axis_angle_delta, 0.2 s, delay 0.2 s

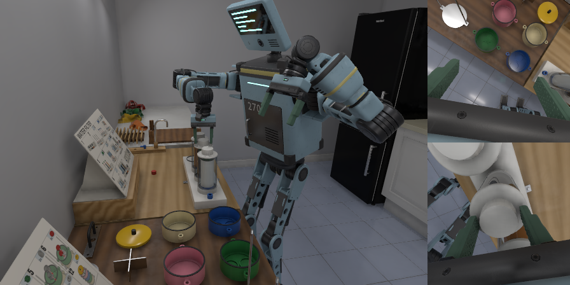R 378 -65 238, -1 -1 -100, 87 -50 -1, 60. L 395 392 456, 44 -1 -90, 0 -100 1, 110. Base. Camera 984 965 654, -51 -79 -33, -84 54 1

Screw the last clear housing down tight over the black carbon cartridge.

right position: 0.0 0.0 0.0; rotation: 0.00 0.00 -1.00 12.6; gripper: 4.2
left position: 0.0 0.0 0.0
base: 0.0 0.0 0.0
